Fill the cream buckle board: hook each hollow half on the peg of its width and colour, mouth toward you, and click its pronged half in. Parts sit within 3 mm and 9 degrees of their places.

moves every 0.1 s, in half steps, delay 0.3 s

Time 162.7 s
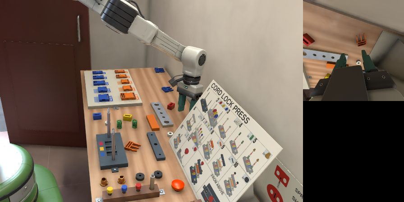C529 R549661509496599490567495426050e482559488

R502528501
R500512500
hold
hold
hold
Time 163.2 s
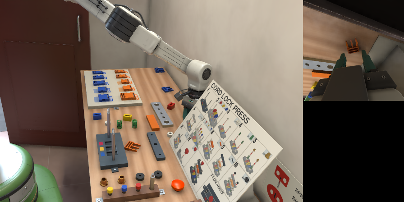C529 R552670505496599489568494427050e483567492

R502504501500498500500
R506508500500494500500
R504514501
R501518503500498500478
R499516502
R500508500
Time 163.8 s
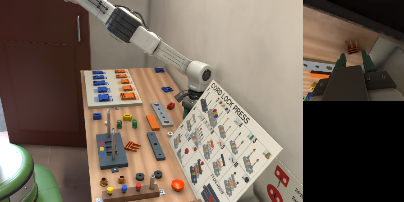C529 R552671505497599489570494429050e483568493

hold
R500500500
hold
hold
hold
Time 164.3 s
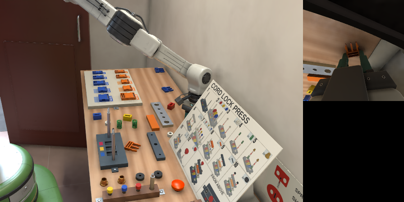C529 R552674506497599489570494429036e484570494

hold
R500474500e501478490
R497448501e495458475
R492430506500502500500e493450470
R479432521500504500500e487452469
R457450543500506500500e482460469
R434474565500510500500e481478473
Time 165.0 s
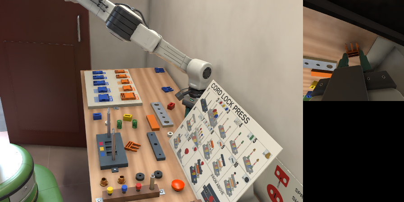C529 R552666506497599489570494429036e483563490

R418490581499512502500e481492479
R412496588501514503500e482502484
R409500591502514501500e488512492
R407502590500514500500e492516498
R409500591500514500500e497522503
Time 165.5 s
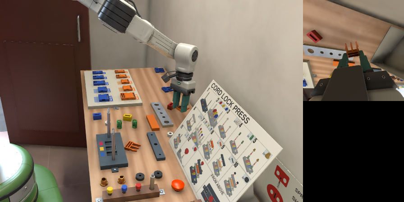C529 R537658521496599488564494424036e479557485

R409500591501514503500e501526509
R408500593501514503500
R409500591500514500500
R409500591500514500500
R409500591500514500500
